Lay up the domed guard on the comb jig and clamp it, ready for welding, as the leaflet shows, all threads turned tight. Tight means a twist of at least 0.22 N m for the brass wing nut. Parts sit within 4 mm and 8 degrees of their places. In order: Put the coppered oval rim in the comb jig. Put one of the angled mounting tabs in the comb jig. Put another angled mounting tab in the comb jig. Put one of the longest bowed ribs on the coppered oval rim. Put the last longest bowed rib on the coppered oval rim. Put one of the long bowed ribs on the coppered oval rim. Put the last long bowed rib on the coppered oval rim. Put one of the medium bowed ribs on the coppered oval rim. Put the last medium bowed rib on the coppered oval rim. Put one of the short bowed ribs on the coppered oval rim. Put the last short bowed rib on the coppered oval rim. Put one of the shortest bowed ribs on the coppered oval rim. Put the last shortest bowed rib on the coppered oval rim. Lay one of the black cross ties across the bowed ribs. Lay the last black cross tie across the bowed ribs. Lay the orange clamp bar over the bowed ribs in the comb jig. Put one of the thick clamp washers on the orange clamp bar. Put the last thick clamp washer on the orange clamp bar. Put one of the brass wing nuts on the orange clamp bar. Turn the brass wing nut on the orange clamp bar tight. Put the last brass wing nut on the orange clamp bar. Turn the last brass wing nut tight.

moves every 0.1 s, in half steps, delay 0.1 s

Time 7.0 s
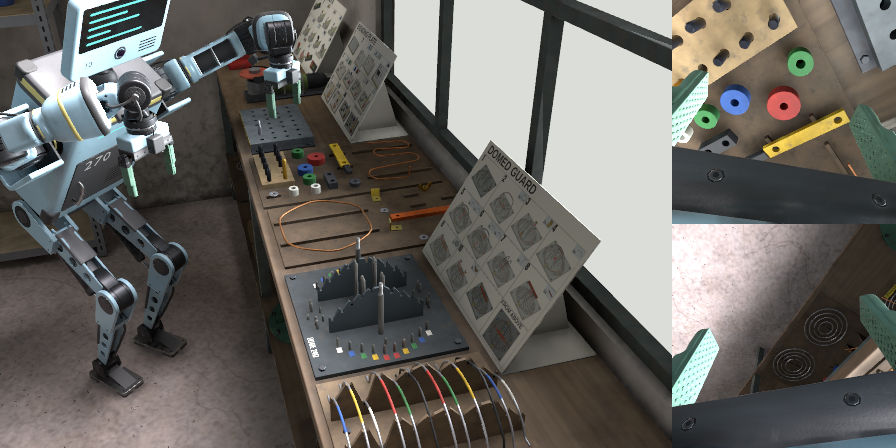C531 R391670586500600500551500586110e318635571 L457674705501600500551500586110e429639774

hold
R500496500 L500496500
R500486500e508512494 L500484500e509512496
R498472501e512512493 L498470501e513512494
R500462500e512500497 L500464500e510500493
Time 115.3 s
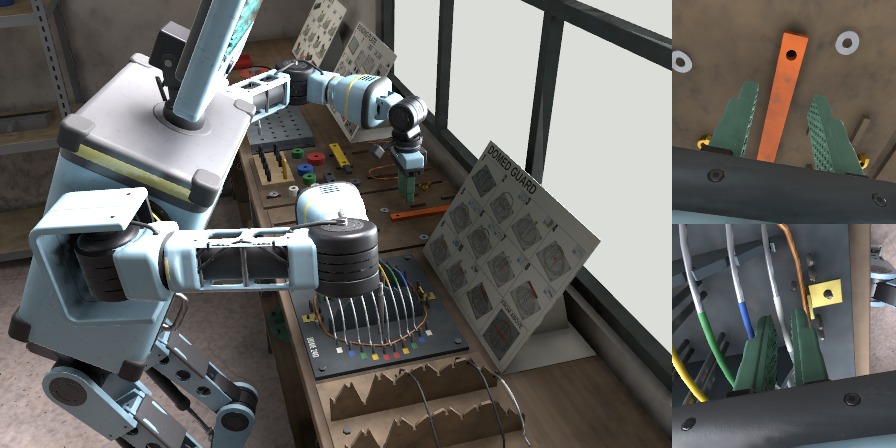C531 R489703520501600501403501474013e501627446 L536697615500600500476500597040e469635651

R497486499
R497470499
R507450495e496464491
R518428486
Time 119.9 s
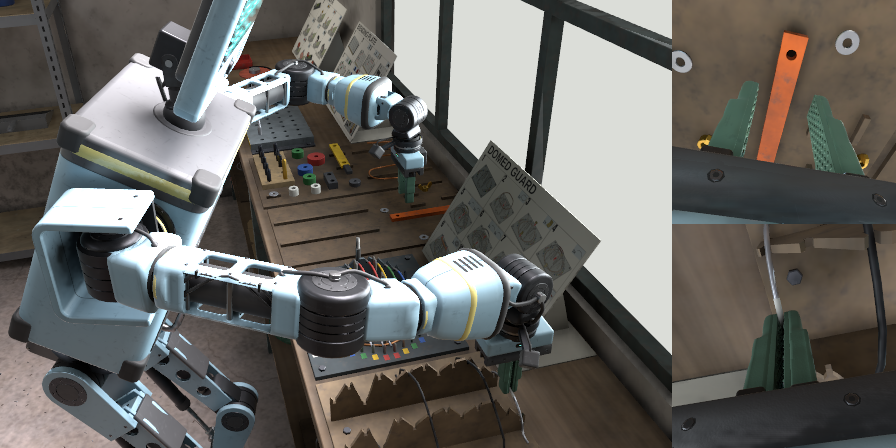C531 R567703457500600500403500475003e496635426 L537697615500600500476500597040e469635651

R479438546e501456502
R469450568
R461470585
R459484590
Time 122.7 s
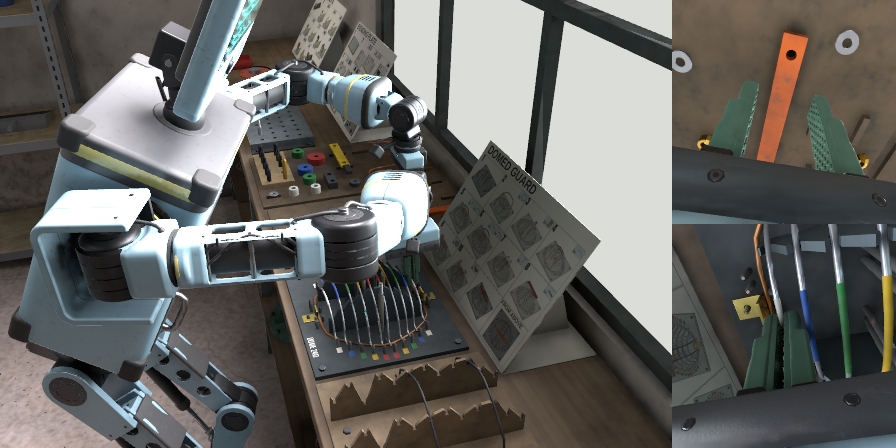C531 R532702530507600501403507475003e501631459 L536697615500600500476500597040e469635651

hold
R500500500500500500510
hold
hold
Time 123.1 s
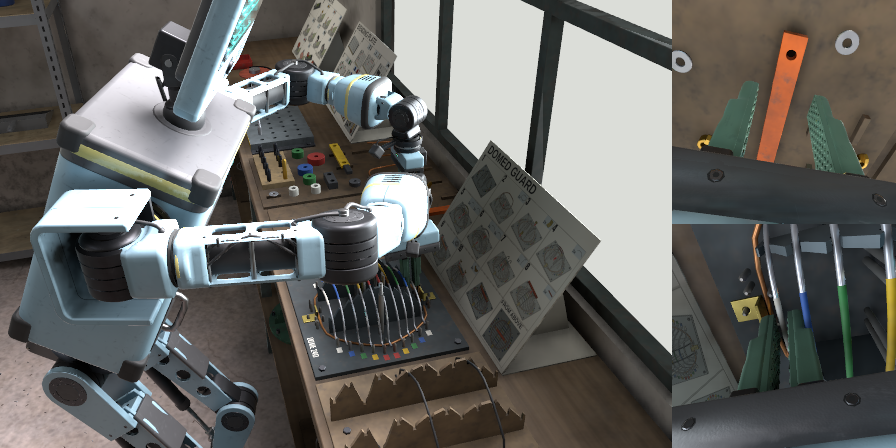C531 R532703531507600501403507475013e501631460 L536697615500600500476500597040e469635651

hold
hold
R500498500
R502492499
R502478499
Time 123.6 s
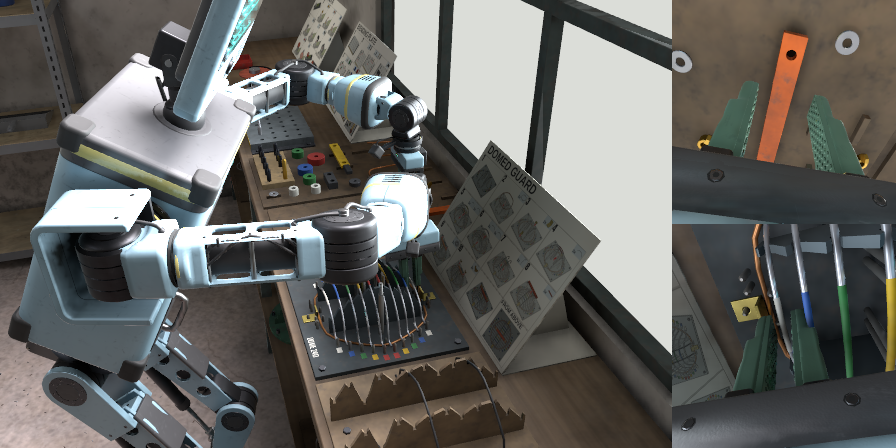C531 R532703531506600501403507475013e501631460 L536697615500600500476500597040e469635651

R501462497
R498442481e500460480
R497430460
R498438431501500502500
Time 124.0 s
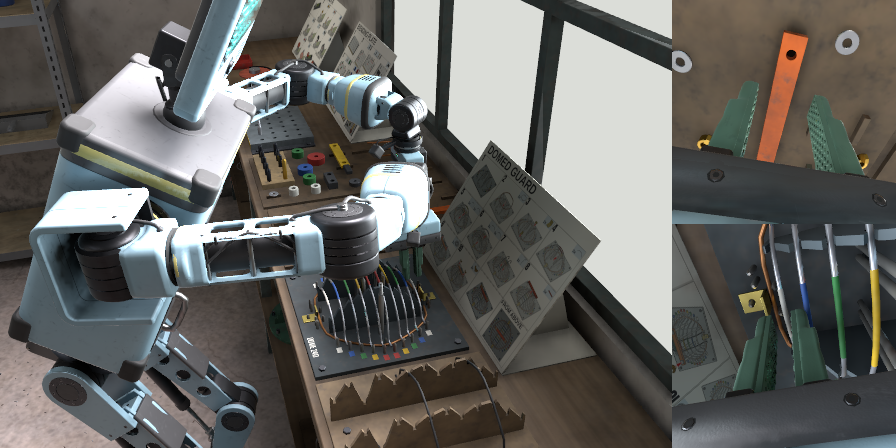C531 R532695529507600501403507475013e501626457 L536697615500600500476500597040e469635651

R495460408
R496476397499500503500e487484405
R494490393498500505500e481488408
R494498393e475490408
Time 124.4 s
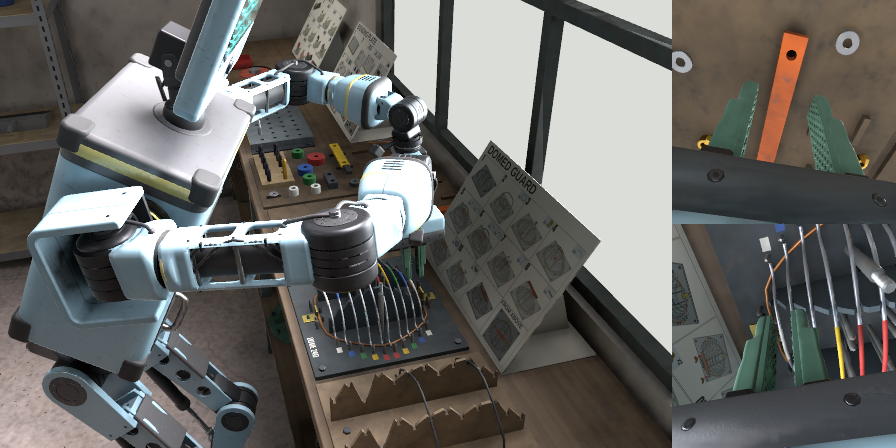C531 R532685511506600501403506475013e499620439 L536697615500600500476500597040e469635651

R496500392499500503500
R496500392499500503500
R494500391497500503500
R494500391498500505500e456500421
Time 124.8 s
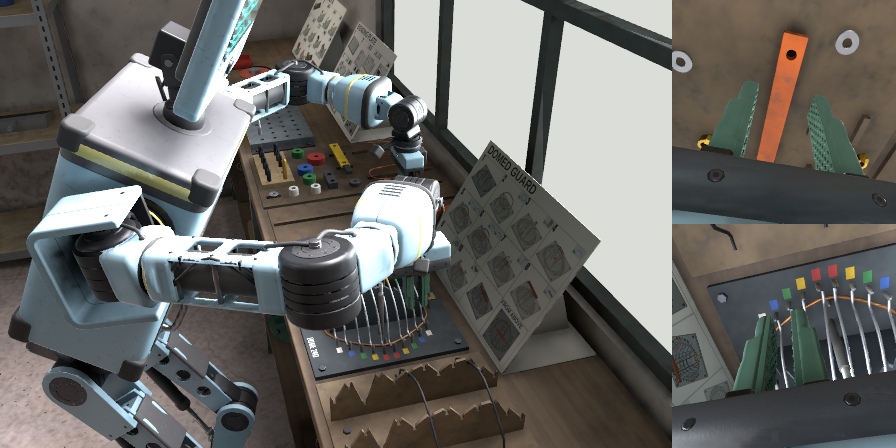C531 R531684487503600501403504475013e493619419 L536697615500600500476500597040e469635651

R494500393e455502428
R494500393499500503500e453504433
R495500395499500503500e451504439
R496502408e456504450
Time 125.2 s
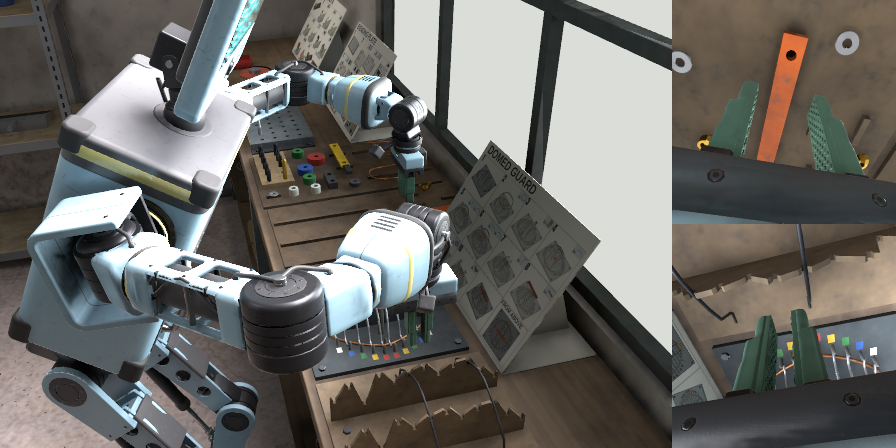C531 R529684463501600500403501475013e482620402 L536697615500600500476500597040e469635651

R496506427
R499516459
R500526485
R501534497
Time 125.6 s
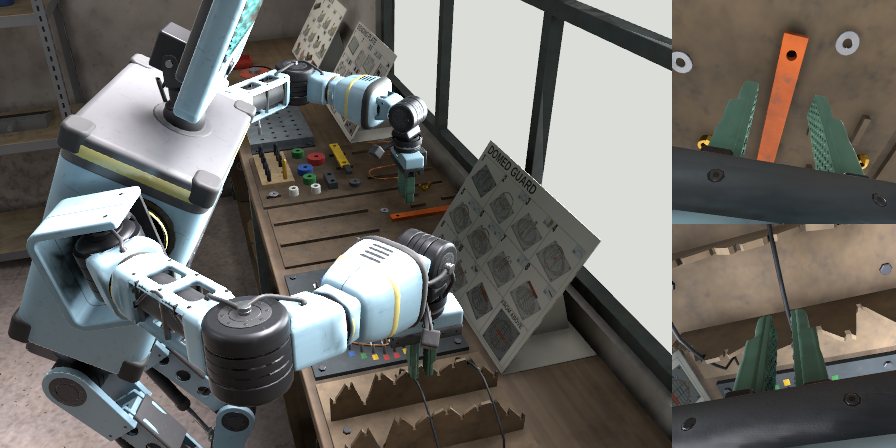C531 R529686448500600500403500475013e474622393 L536697615500600500476500597040e469635651

R500532500
R500522500
hold
hold
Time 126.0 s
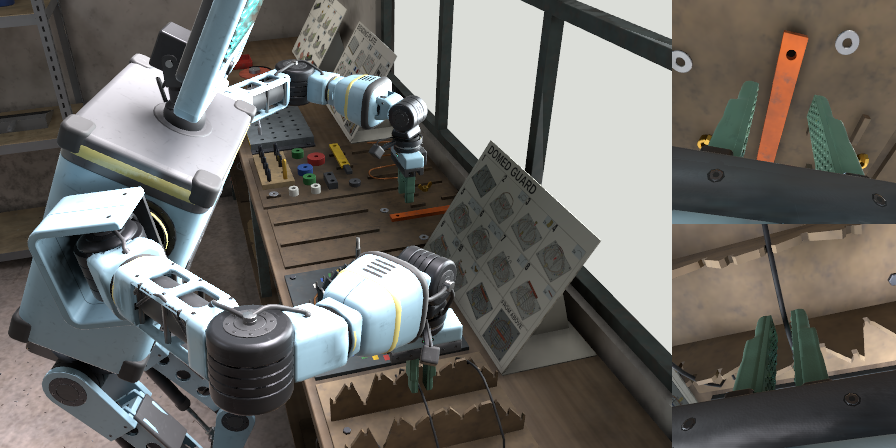C531 R529692447500600500403500475013e475625393 L536697615500600500476500597040e469635651

hold
R498500501
R496500502
hold
hold
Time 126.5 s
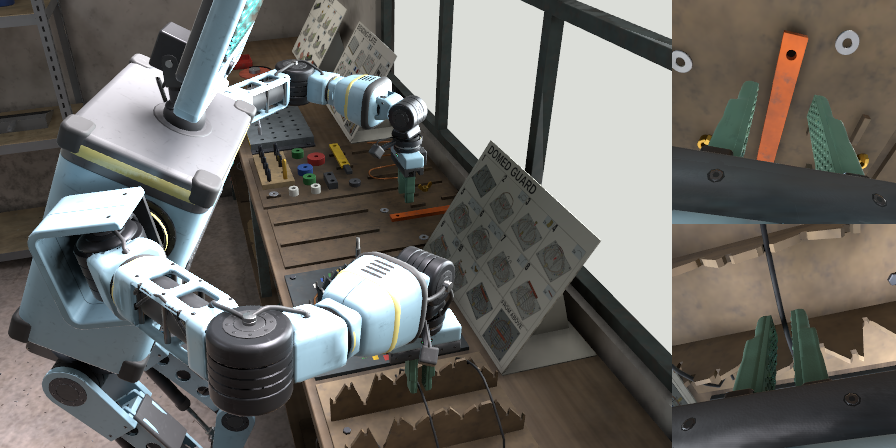C531 R528692448500600500403500475013e475625393 L536697615500600500476500597040e469635651

R500500500500500500487
hold
hold
hold
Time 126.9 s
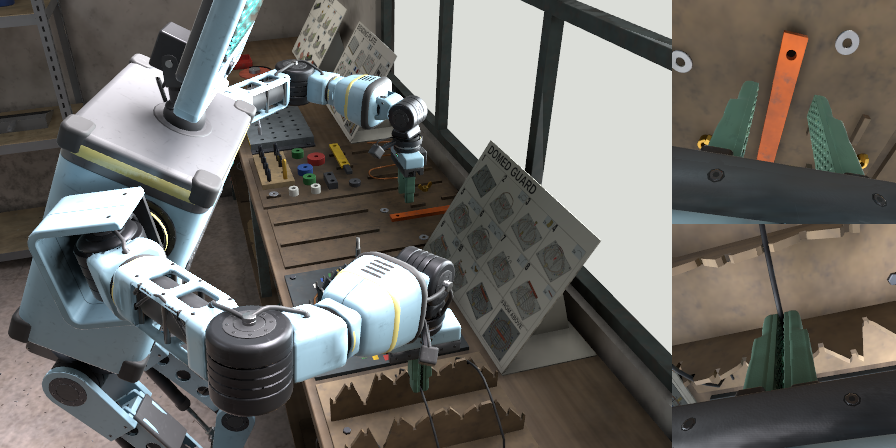C531 R528692448500600500403500475003e475625393 L536697615500600500476500597040e469635651

R500498500
R500484500
R500464500
R498438510e500468504
R494420522e505458511
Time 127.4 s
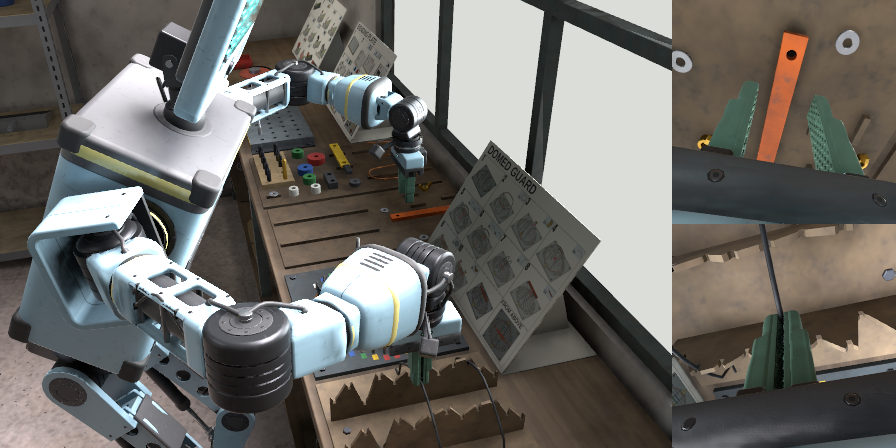C531 R528687448500600500403500475003e474623393 L536697615500600500476500597040e469635651

R489418544e514462522
R485430561501496502500e518466527
R488454553500482500500
R492478536498470501500
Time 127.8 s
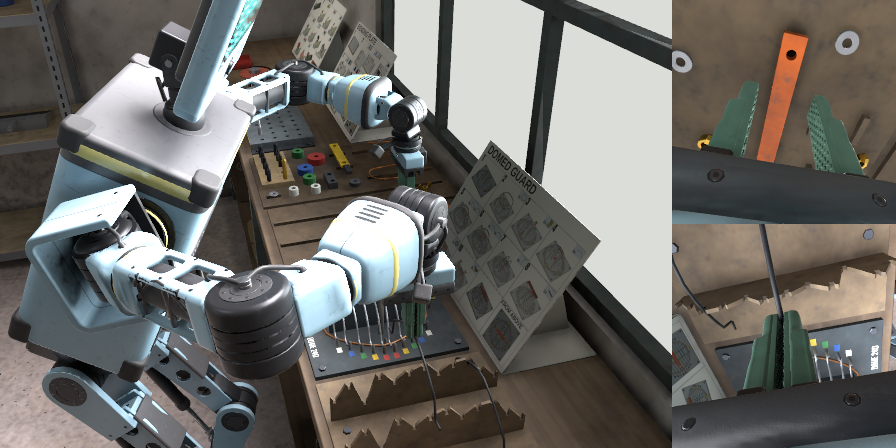C531 R526670458500600500404500472003e477615397 L536697615500600500476500597040e469635651

R492490532501466502500
R492492536501464502500
R490494542500464500500
R489494549500464500500
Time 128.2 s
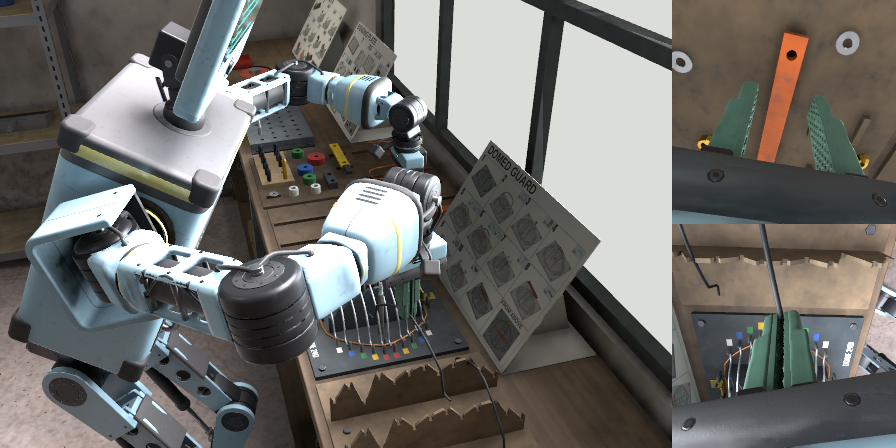C531 R524668465499600500415499448003e480613401 L536697615500600500476500597040e469635651

R487496556500464500500e520488531
R485498561500464500500
R485500566500464500500
R486500567502464499500
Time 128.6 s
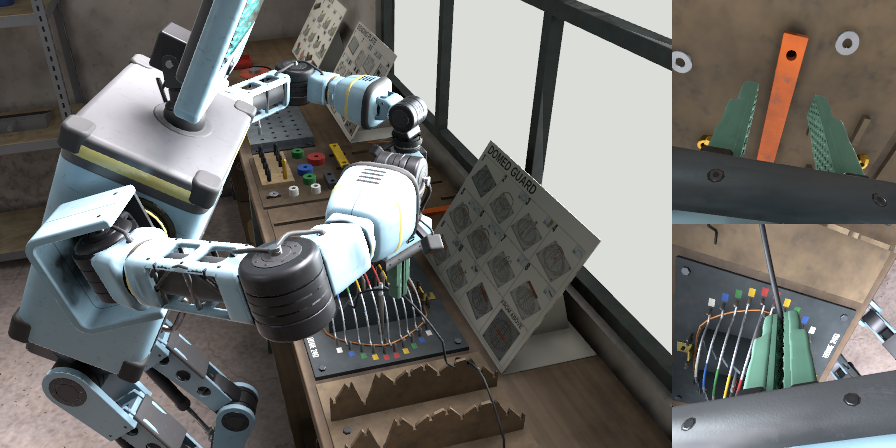C531 R521667478499600499432499427003e485612408 L536697615500600500476500597040e469635651

R486500567502466499500
R485500566500466500500
R484500564500464500500e521492548
R485502561500464500500
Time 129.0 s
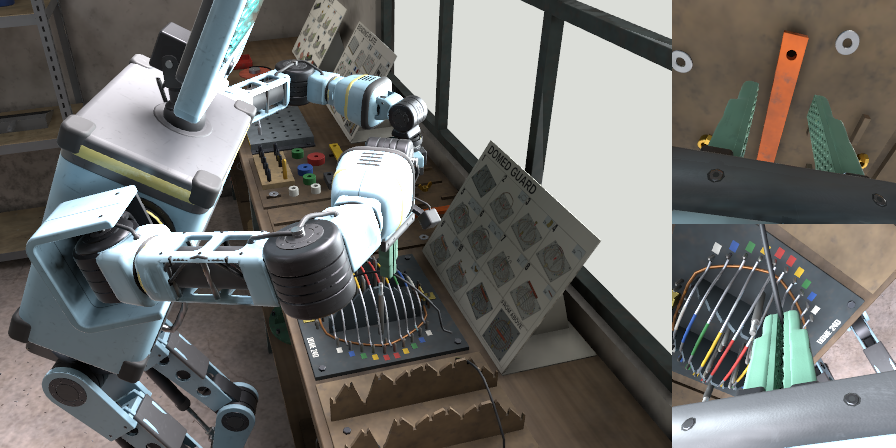C531 R518667493500600500454500411003e491612419 L536697615500600500476500597040e469635651

R487504556500464500500
R488506551500464500500
R490504546502464499500
R489504544502464499500
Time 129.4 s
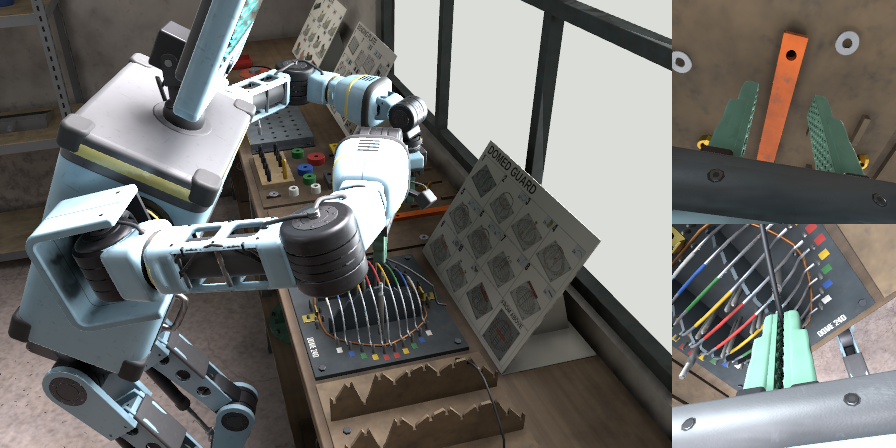C531 R515668504500600499480499402003e495612429 L536697615500600500476500597040e469635651

R489504540500464500500
R492506536500464500500
R493506534500466500500e507502532
R492508536500466500500e506498534
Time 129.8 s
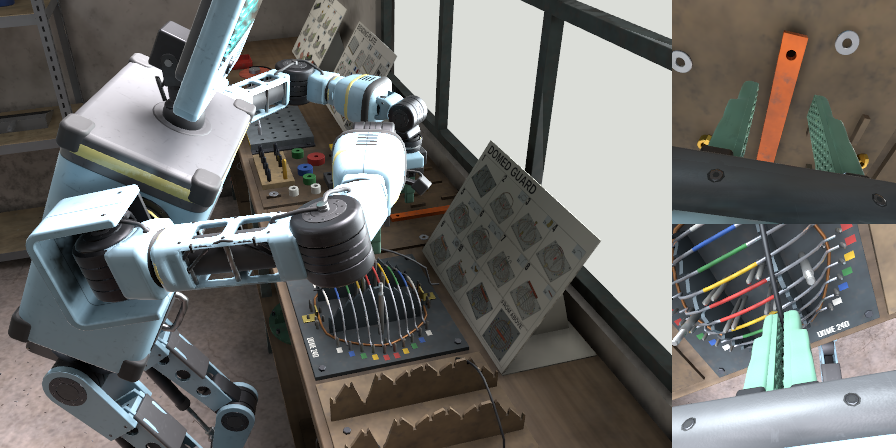C531 R513669513500600500508500400003e497614436 L536697615500600500476500597040e469635651

R489514549500474500500
R485524561500484500500
R486540567500492500500
R486556563
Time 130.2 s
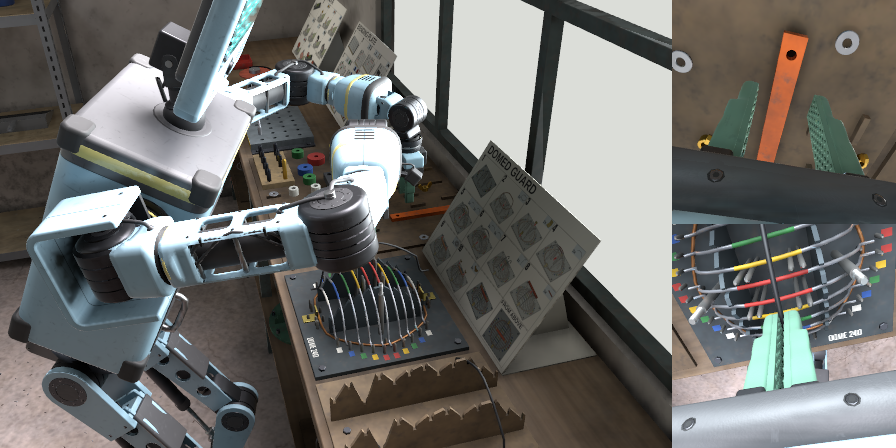C531 R510673524500600499525500403003e499615446 L536697615500600500476500597040e469635651

R489554540
R495540518502500499500
R499522503
R500508500
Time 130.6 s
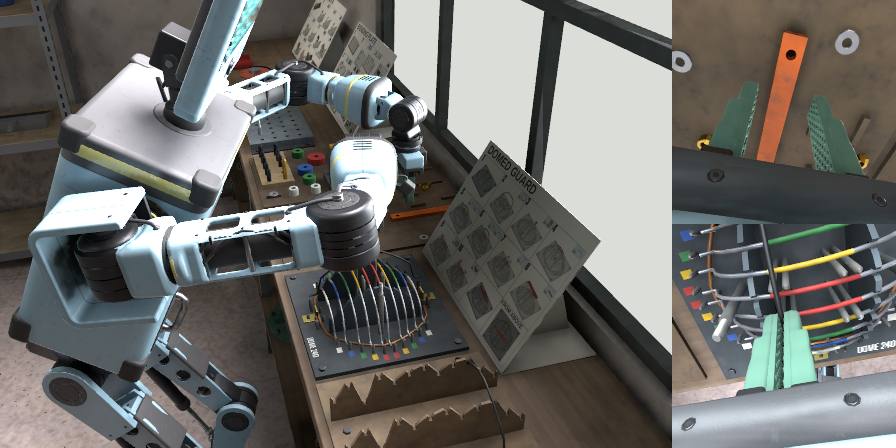C531 R508684532500600500525500403003e501621455 L536697615500600500476500597040e469635651

hold
hold
R500510500
R502520499e500502500
R502524499
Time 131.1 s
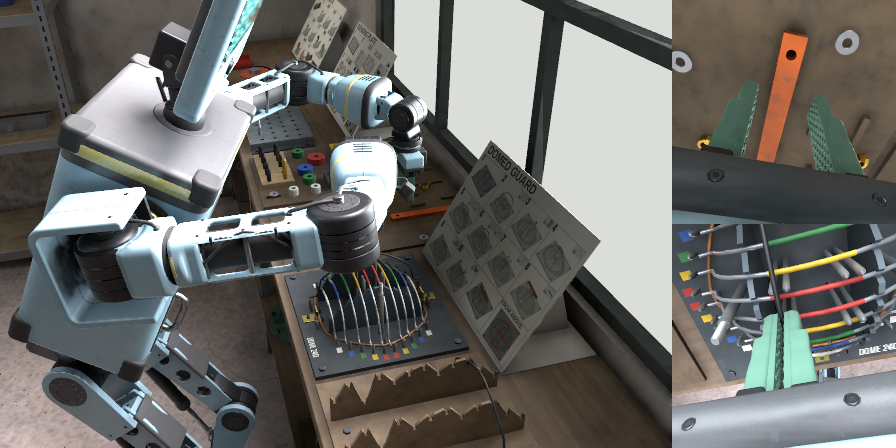C531 R508685532500600500525500403003e501622455 L536697615500600500476500597040e469635651

R502522499
R499514498500498500500
hold
R500500500
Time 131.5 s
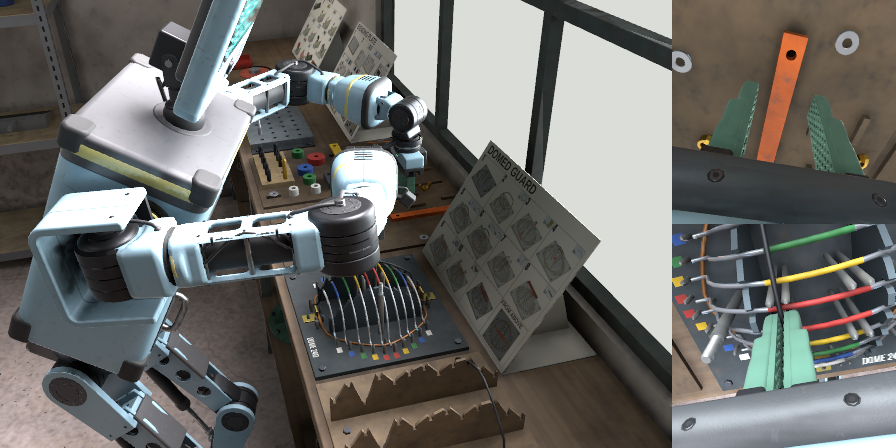C531 R509689532500600500526500403003e501624455 L536697615500600500476500597040e469635651

hold
R500500500500500500510
hold
hold
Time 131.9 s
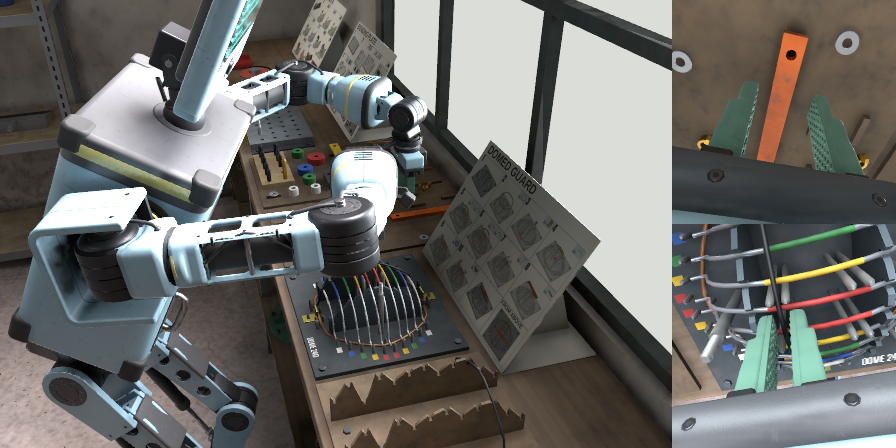C531 R509689532500600500526500403013e501624455 L536697615500600500476500597040e469635651

hold
R500498500
R503484497
R508470488
R522468460
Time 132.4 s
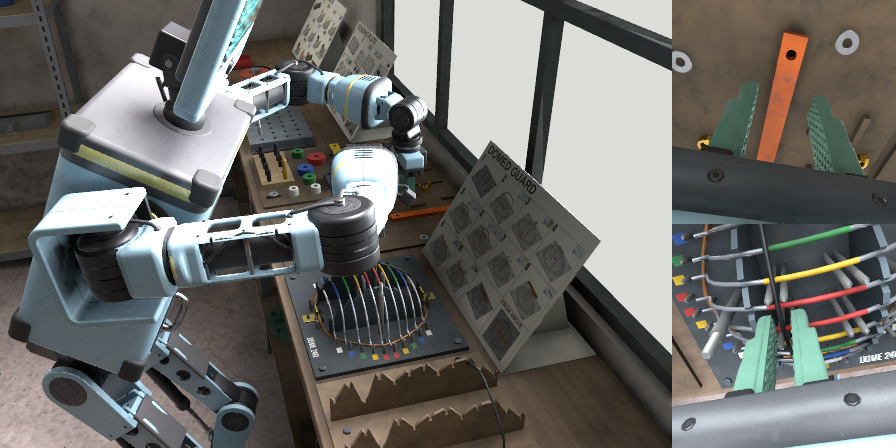C531 R509687531500600500526500403013e501623455 L536697615500600500476500597040e469635651

R537474436500502500500
R537484436500514500500
R527492451500526500500e495488463
R521496462498534501500
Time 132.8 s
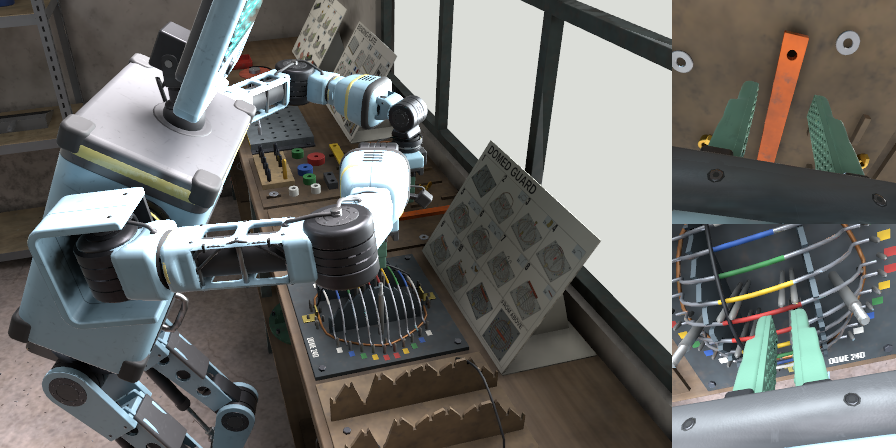C531 R516682519500600500519500402013e500621445 L537697615500600500476500597040e469635651

R521498464500536500500
R522500462500536500500
R523498459500538500500
R524496456500538500500
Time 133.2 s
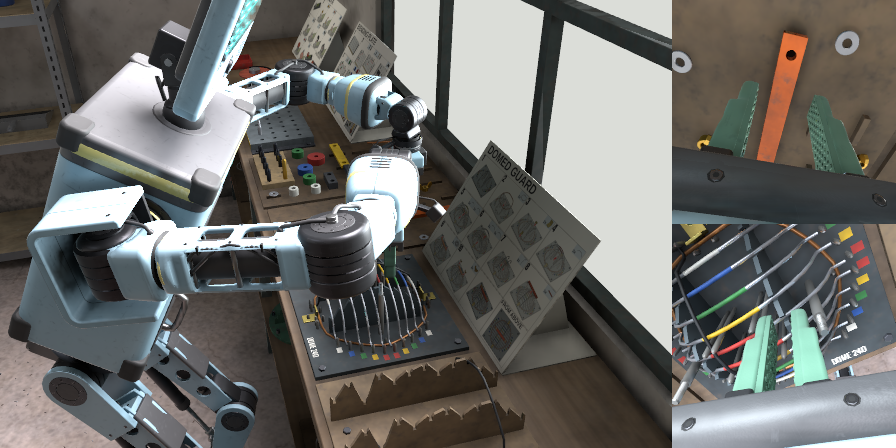C531 R521682511500600500492500400013e499620438 L536697615500600500476500597040e469635651

R527498453500536500500
R528498450500536500500
R531500447500536500500e489494465
R533500442500536500500e486490464
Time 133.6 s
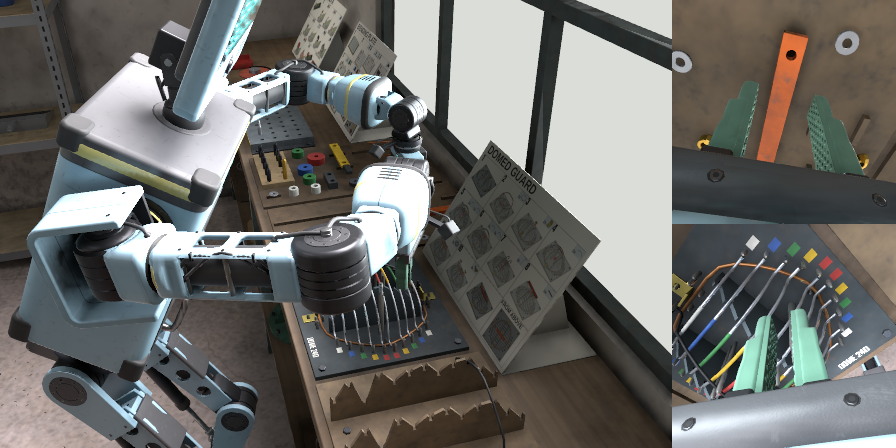C531 R527681500500600500464500407013e497620430 L536697615500600500476500597040e469634651

R534498439499536498500e486494464
R535498441499536498500
R532502444498536501500
R529498448500538500500
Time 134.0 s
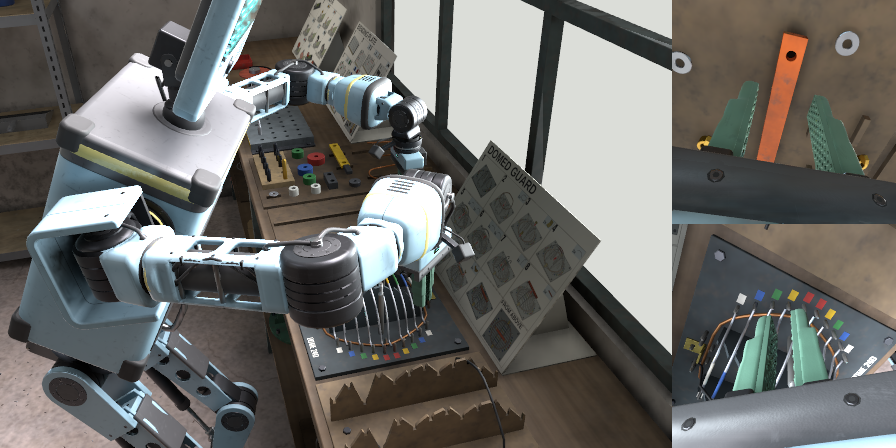C531 R534681487500600500440500420013e494619423 L536697615500600500476500597040e469635651

R527502451500536500500
R526502456500536500500
R523500459500536500500
R522500462500536500500
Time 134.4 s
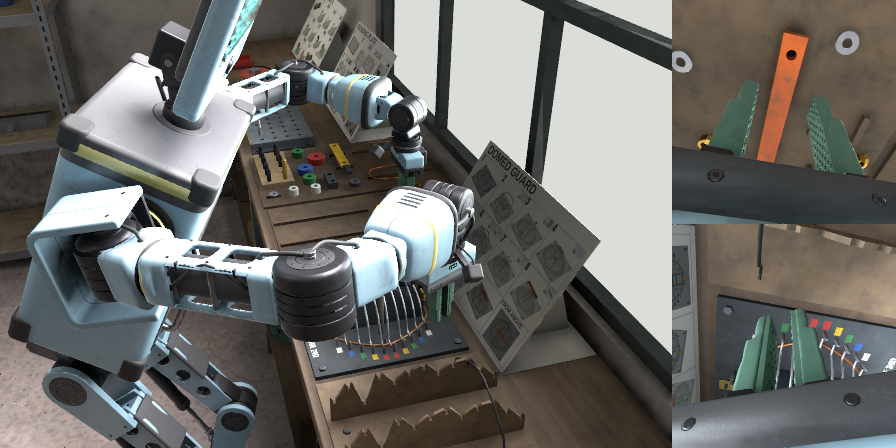C531 R540681477500600500420500440013e492620418 L536697615500600500476500597040e469635651

R521502464500536500500e493494488
R519502468500538500500
R519500468499536498500
R526502454500526500500
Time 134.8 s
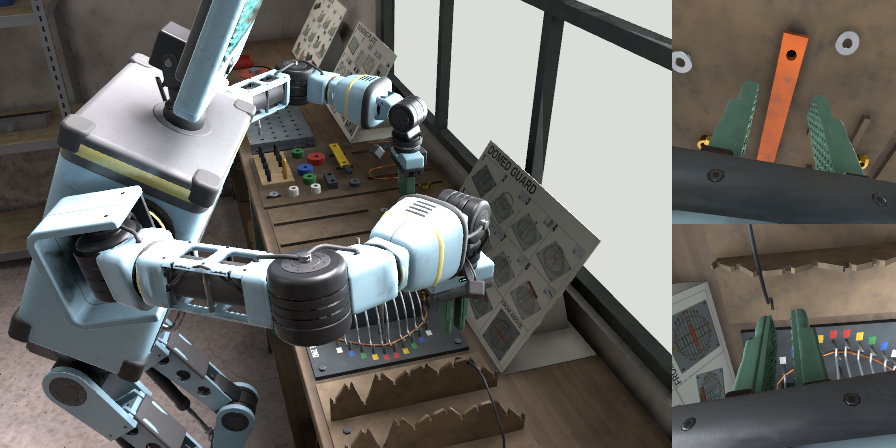C531 R545682470500600500407500464013e491620415 L536697615500600500476500597040e469635651

R534506439500516500500
R537512436500510500500
R533516442
R521524464
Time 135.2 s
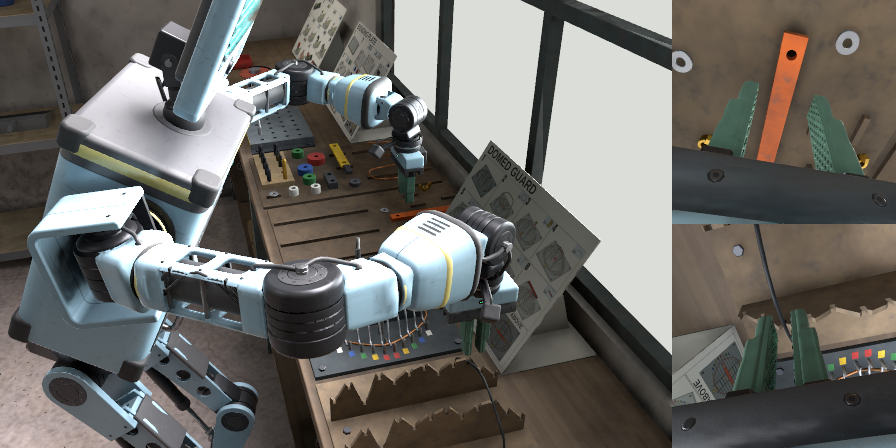C531 R552683457500600500403500476013e489622412 L536697615500600500476500597040e469635651

R510532487
R502536499e503510503
R500534500
R498520501
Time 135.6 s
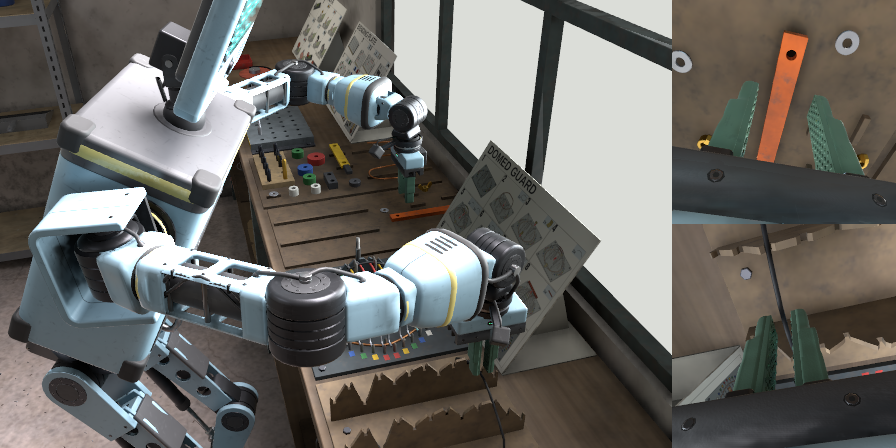C531 R554690454500600500403500475013e490625412 L536697615500600500476500597040e469635651

hold
R500500500
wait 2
R502502499
R502504499500500500487
